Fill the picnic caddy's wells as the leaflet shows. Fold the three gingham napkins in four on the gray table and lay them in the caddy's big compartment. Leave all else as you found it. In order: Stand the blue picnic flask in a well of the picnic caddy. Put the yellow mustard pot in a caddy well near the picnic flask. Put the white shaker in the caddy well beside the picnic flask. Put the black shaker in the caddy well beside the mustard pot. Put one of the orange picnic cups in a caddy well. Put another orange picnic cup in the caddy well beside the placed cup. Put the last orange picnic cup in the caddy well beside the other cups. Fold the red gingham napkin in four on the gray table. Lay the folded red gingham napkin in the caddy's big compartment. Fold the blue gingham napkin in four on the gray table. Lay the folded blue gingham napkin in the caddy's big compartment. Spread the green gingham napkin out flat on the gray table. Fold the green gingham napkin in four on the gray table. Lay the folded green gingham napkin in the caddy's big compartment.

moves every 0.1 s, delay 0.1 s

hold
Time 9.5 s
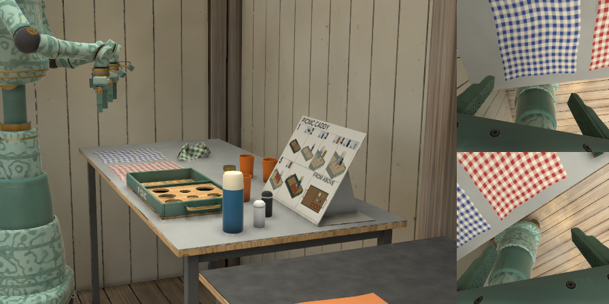C511 R379583862500600499503499400110e324515818 L373582950500600500503500400110e304537970

Le502500505
Le504500513
Le505500517
hold
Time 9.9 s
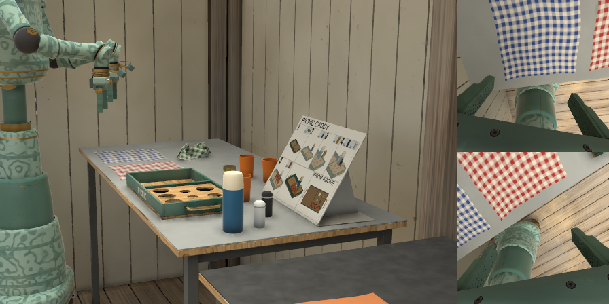C511 R379583862500600500503500400110e324515818 L374582950500600501503501400110e306537975

hold
R499499500 L499499500
hold
hold
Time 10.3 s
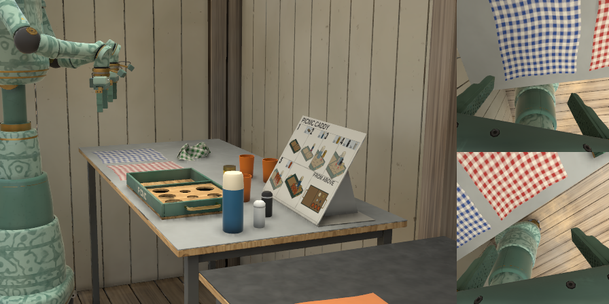C511 R379582862500600500503500400110e324515818 L373582950500600500503500400110e306537975

hold
B500499500
B501495501
B503491502
B505487503
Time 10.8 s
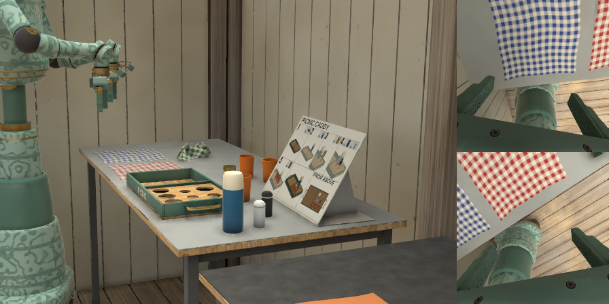C511 R379582862500600499503499400110e324515817 L373582950500600500504500400110e306537974

B506483504
B506479505
B507475505
B509471506
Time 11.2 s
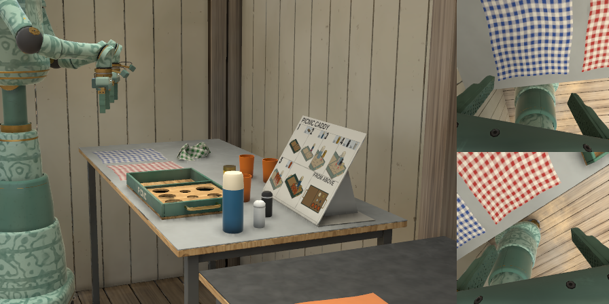C511 R383583855500600499504499400110e328515811 L376582943500600500505500400110e308537968

B511468507
B512465508
B512461508
B513457509
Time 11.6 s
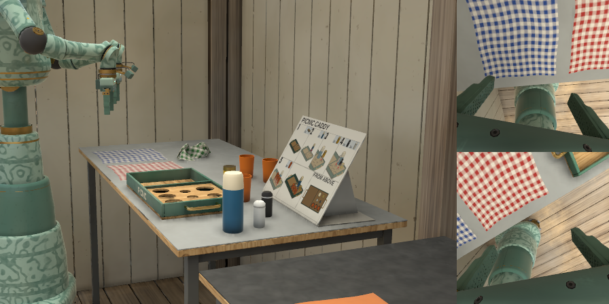C511 R389583843500600499506499400110e335515799 L381582931500600500507500400110e311537955

B515454510
B516452510
B517449511
B517447512
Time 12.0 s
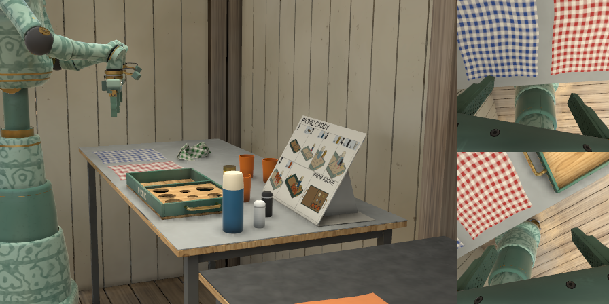C511 R398582827500600499509499400110e345515781 L387582914500600500510500400110e317537937

B518444512
B519441512
B519440513
B520439514
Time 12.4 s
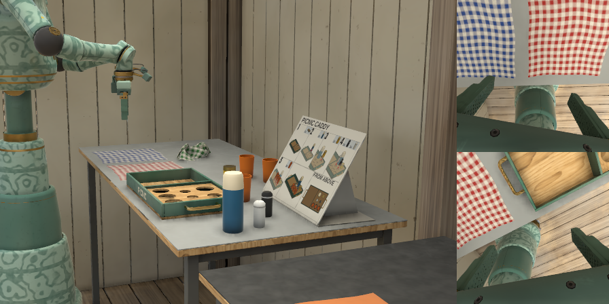C511 R410582807500600499513499401110e359515760 L396582895500600500513500401110e325537915

B520437514
B521435514
B521434514
B522434514
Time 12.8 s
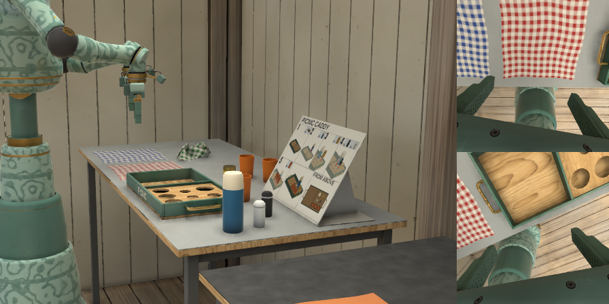C511 R425582787500600499517499401110e375515737 L407582873500600500518500402110e335537891

B522434514
B522434514
B521433515
B521434515
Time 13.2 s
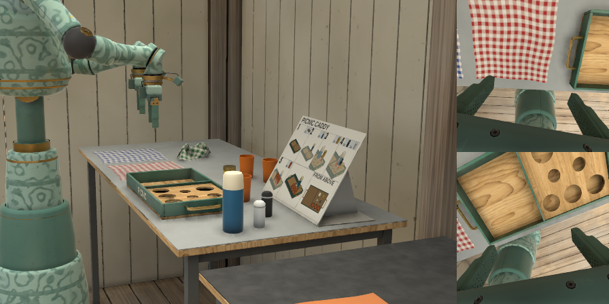C511 R443582762500600499522499402110e398515708 L421582848500600500522500403110e350537859

B521435514
B521436513
B521436513
B520438514
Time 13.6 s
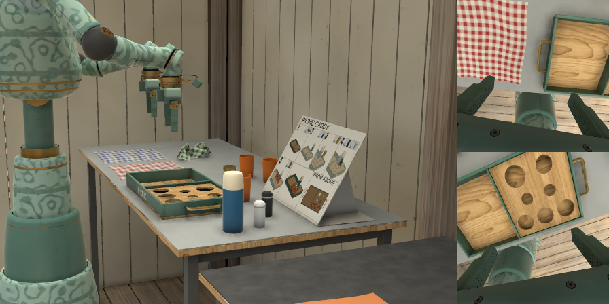C511 R457583744500600500525500403110e412515691 L432582829500600500526500403110e359537840

B520440513
B519441513
B518443512
B517445512
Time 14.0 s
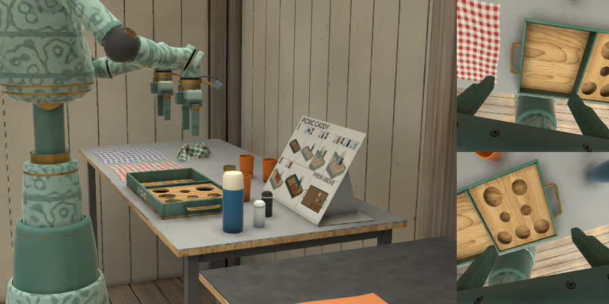C511 R473583726500600499529500404110e430515671 L445582809500600500530500405110e372537818

B517448511
B516451511
B515453510
B514456509
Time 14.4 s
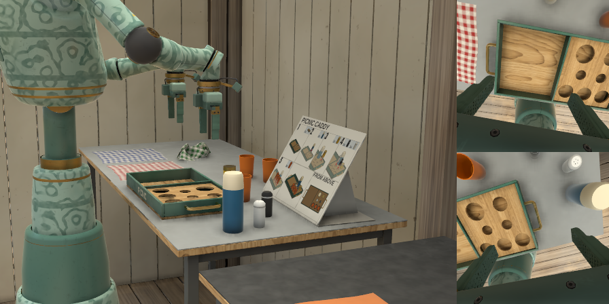C511 R488583711500600500532500405110e447515654 L457582793500600500533500406110e383537799

B513460509
B512463508
B511466507
B510469506
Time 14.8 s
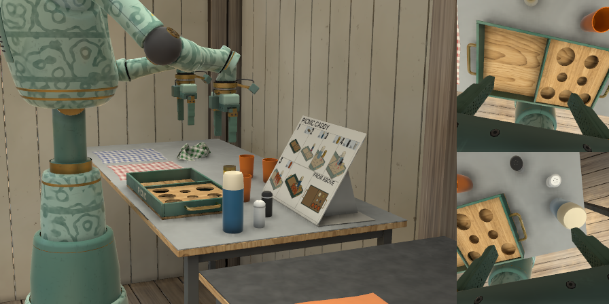C511 R499583699500600500535500406110e460515641 L466582781500600500535500406110e393537785

B508473506
B507478505
B506482504
B505485503
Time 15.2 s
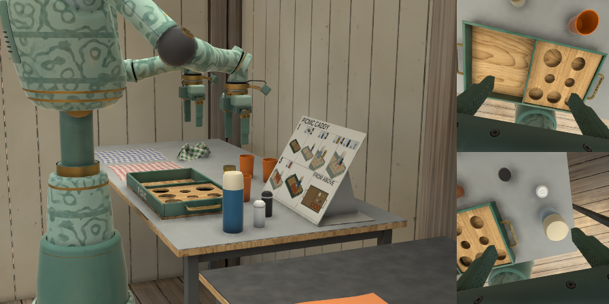C511 R507583692500600500536500407110e469515633 L472582773500600501537500407110e399537775

B503489503
B502493502
hold
hold
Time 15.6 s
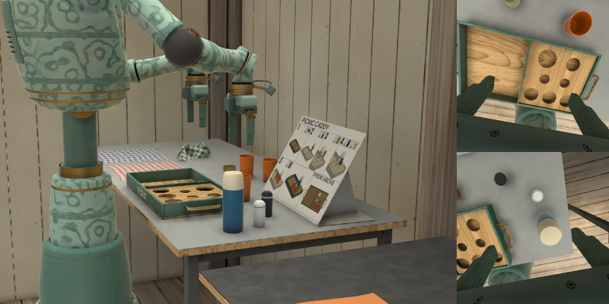C511 R509583690500600500537500407110e473515629 L474582771500600500537500407110e402537771

hold
hold
R500499499e501503498 L500499499e501505497
Re503506497 Le502510494
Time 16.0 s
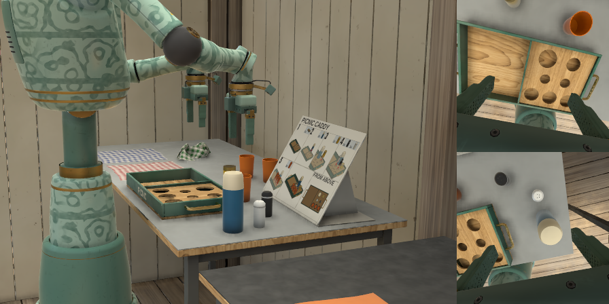C511 R509582690500600499537499407110e473515629 L474582771500600500537500407110e402537771

Re504509496 Le503514493
Re504508497 Le503513493
R499500500e503507498 L500500501e503510494
hold
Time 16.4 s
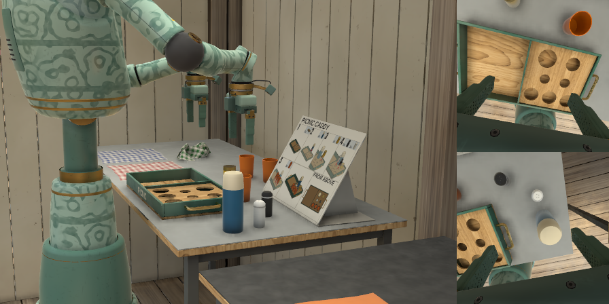C511 R509582690500600499537499407110e474518628 L474582771500600500537500407110e403542768

R500500500
hold
hold
R497505495 L501501504500501499500
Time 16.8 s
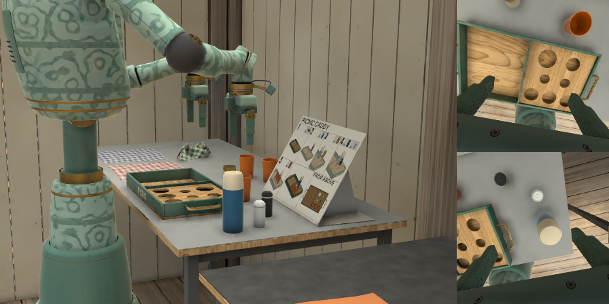C511 R509582690500600499537500407110e475519628 L474582771500600500537500407110e403543768

R494511489 L502502510501501498500
R491518482500499500500 L504504518502502496500
R489521478 L506506525502504494500
R489519481 L508507532502505492500
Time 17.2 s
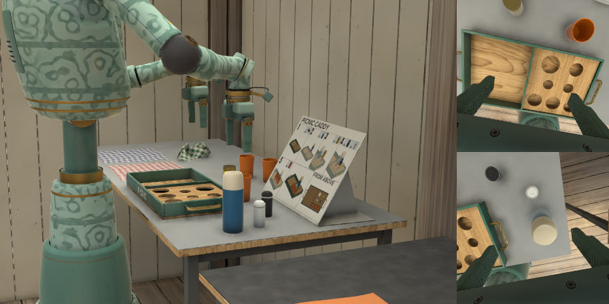C511 R507588684500600499537500407110e472520624 L476583777504600502535501406110e403543772

R492514486 L509508538502505491500
R496507492 L510510542503505491500
R499502497 L511510544503506490500
L512509545502506489500
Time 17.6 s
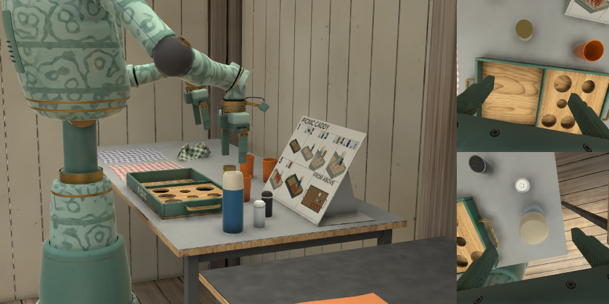C511 R504593679500600499538499407110e468520619 L480587793517598505527500404110e399542786

L512509545502506489500
L511509543502506489500
L510508539502506490500
L508507534502505491500
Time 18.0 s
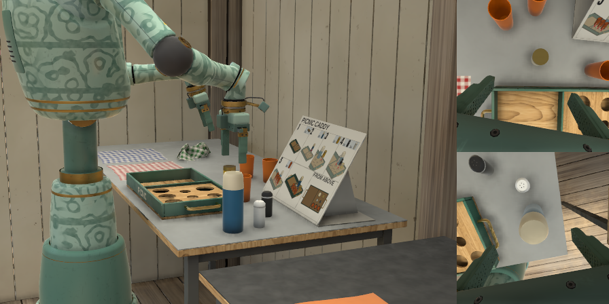C511 R504593679500600499538499407110e468520619 L485591812532595506518500402110e395539798

L507506528501504493500
L505504520501502495500
L503502513501501496500
L501501506
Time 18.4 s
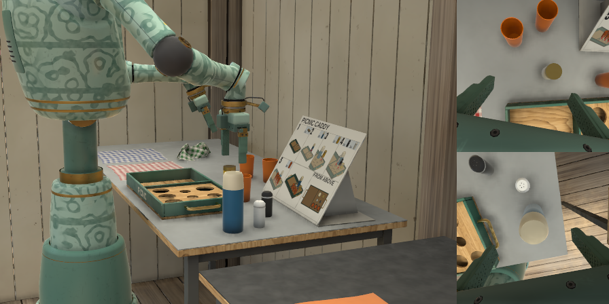C511 R504593679500600499538499407110e468520619 L487593822541591506513500401110e394536804

hold
hold
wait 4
R500499500e500502498 Le500502502
Re501504497 Le499505503
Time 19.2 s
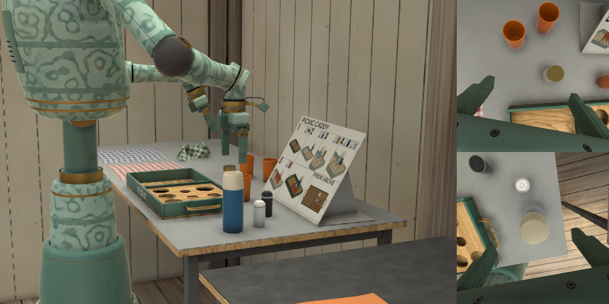C511 R504593679500600499538500407110e468520619 L487594823542591506513500401110e394536804

Re501505497 L500499500e499507503
Re502505497 Le500508502
Re502505496 Le500509502
Re502506496 L500499499e499511502
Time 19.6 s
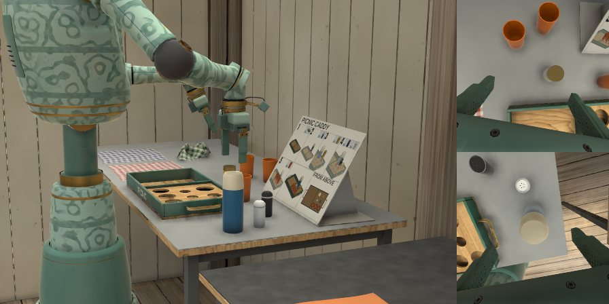C511 R504593679500600500538500407110e469522619 L488594823542591506513501401110e393539805

Re503507496 Le499512503
R499499500e503509495 Le500513504
Re503509495 Le500514504
Re504510495 Le500515504
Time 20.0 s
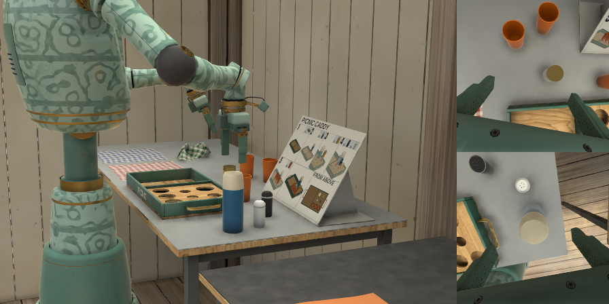C511 R504593679500600500538500407110e470526617 L488594823542591506513501401110e393544806

Re505510495 Le501516504
Re505511495 L500499500e502517504
Re505511495 Le502518504
R500499500e505512496 Le503518505
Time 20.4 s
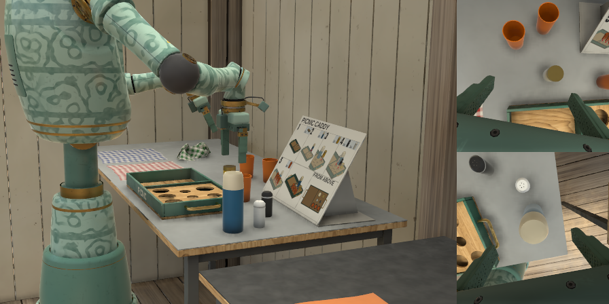C511 R504593679500600500538500407110e472530615 L487593823542591506513501401110e393551808

Re506512496 Le503518505
Re506511496 L500499500499501500500e503518505
Re506511496 Le504517506
Re506510496 L500499500500500500500e504516505
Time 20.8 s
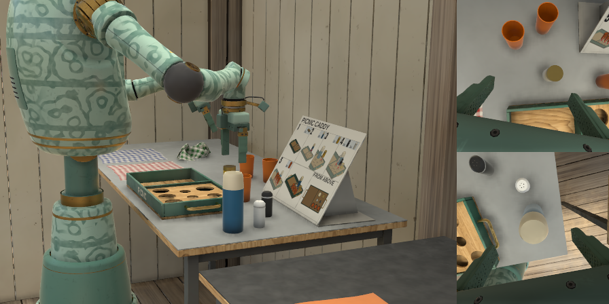C511 R504593679500600500537500407110e475535614 L487593823542591505512500401110e394559810

Re506510497 Le505516505
Re506510497 Le505516505
Re506510497 L500500500e505516506
Re506510497 Le506516506
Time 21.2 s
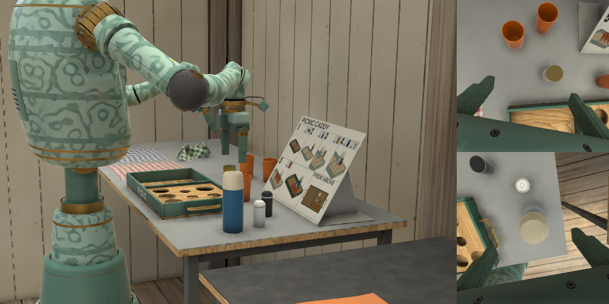C511 R504593679500600500538500407110e477539613 L487593823542590506513500401110e396566812

Re507511498 Le506516506
Re506510498 Le507516507
Re507510498 Le507515507
R499500499e506509497 Le507515507
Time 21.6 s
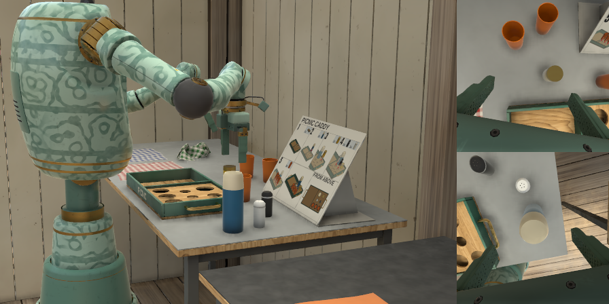C511 R504593679500600500538500407110e480544612 L488593823542590506513500401110e398573815

Re506509498 L500500500e508514508
Re507509498 Le508513509
Re507509499 Le508513509
Re507509499 Le508513509
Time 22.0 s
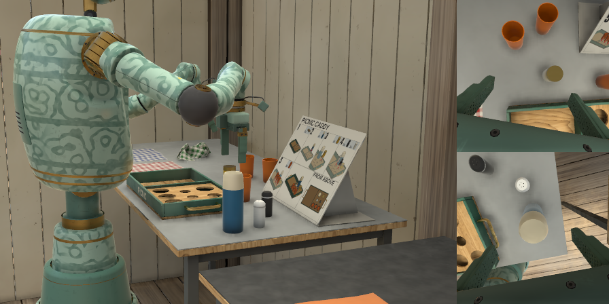C511 R504593679500600500537500407110e483548611 L488593823542590506513500401110e401579819

R500500500e507509499 Le508511510
Re507509499 Le508510511
Re506508499 Le507509511
Re505507500 L500500500e506507509
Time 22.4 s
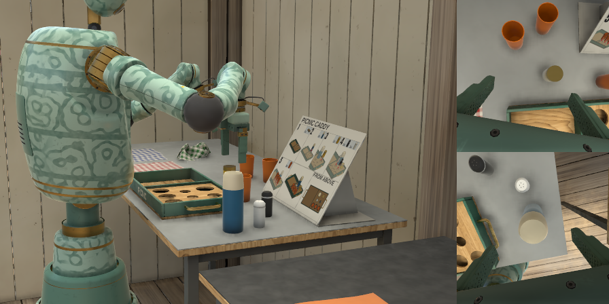C511 R504593679500600500537500407110e486551611 L488593823542590506513500401110e404584823

Re504505500 Le504505508
Re503505500 L499501500e504504507
R499501500e503504500 Le503503506
Re502503499 Le503502505
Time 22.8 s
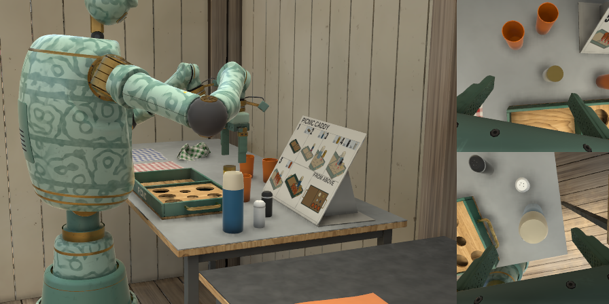C511 R504593679500600500537500407110e488554611 L487593823542590506513500401110e406586826

hold
Re501503500 Le502502502
hold
R500501500
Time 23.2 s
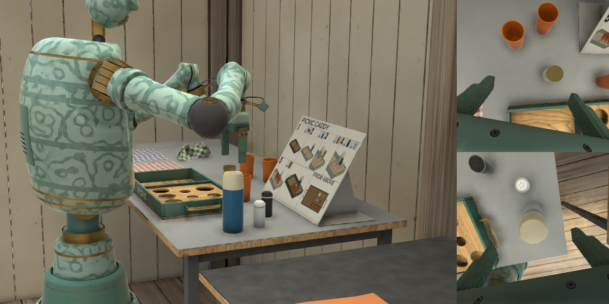C511 R504593679500600500537500407110e489555611 L487594823542590506513500401110e407587828

hold
hold
R499505500
R499512500500499500496
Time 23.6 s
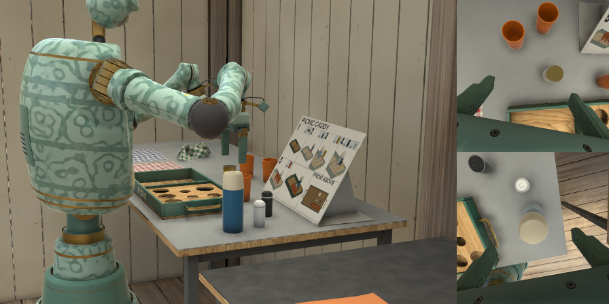C511 R504593679500600500537500407110e489555611 L487593823542590506513500401110e407587828

R499521500
R499527500501500500492
R499532499
R499534499500500499491
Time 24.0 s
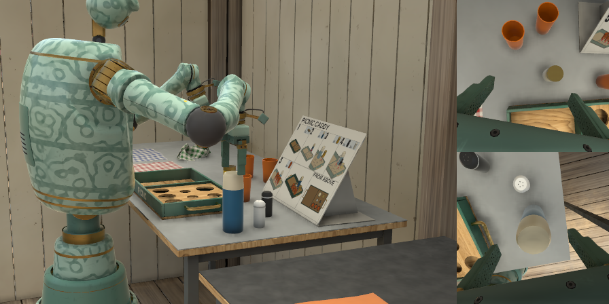C511 R504603679500600500538500407101e487560610 L488594823542590506513500401110e407587828

R499533500
R499530500500500500488
R499522500501500500500
R499515500
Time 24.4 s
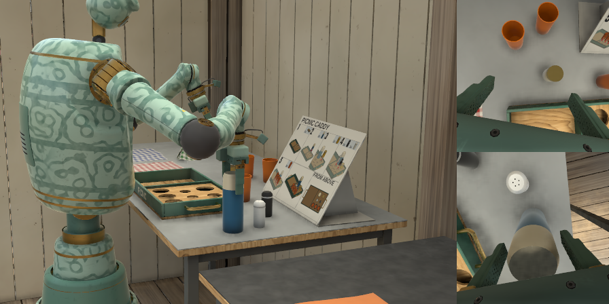C511 R504617679500600500538500407080e484567610 L488594823542590506513500401110e407587828

R499507500
R500502500
hold
R500500500500500500460
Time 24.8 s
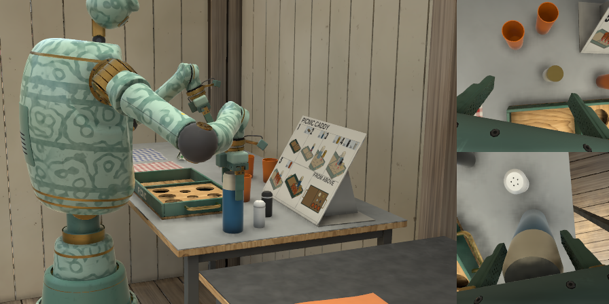C511 R504619679500600500538500408080e483569610 L488594823542590506513500401110e407587828

R499500500500500500460
R499499500500500500460
R499499500500500500490
R500499500500500500490
R500499500500500500490
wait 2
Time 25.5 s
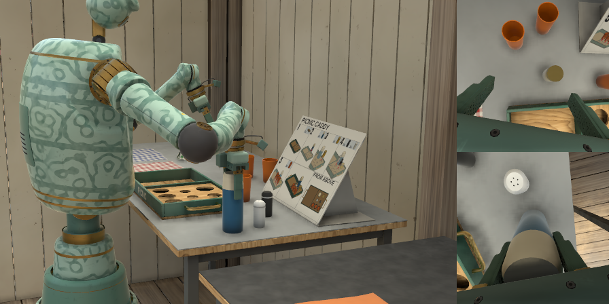C511 R504619679500600500538500408059e483569610 L488594823542590506513500401110e407587828

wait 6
R499493500
R499486501
R499478504500499500500
R498473506e509492505
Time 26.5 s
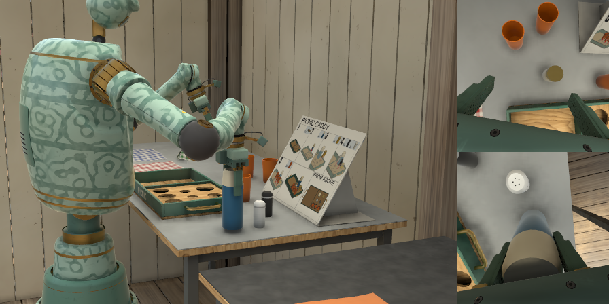C511 R504616679500600500538500408059e484568610 L488594823542590506513500401110e407587828

R498472507500499500500
R498475509500499500500
R496479514500498499500
R494482520500497499500
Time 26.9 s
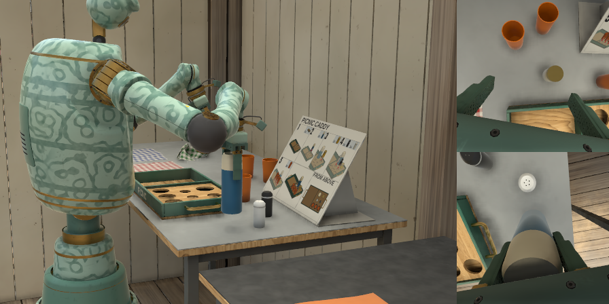C511 R503605683500600500540500408059e488564613 L488594823542590506513500401110e407587828

R492485527500496500500
R491487533500495500500
R490490537500495500500
R489492539501494500500e517502539
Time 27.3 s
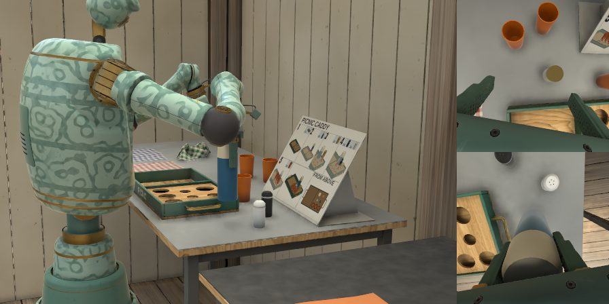C511 R499599697501600500546499411059e498561627 L488594823542590506513500401110e407587828

R488495540501494500500e514504541
R489497541500493500500e512503543
R489498544500493500500
R488499546501492500500
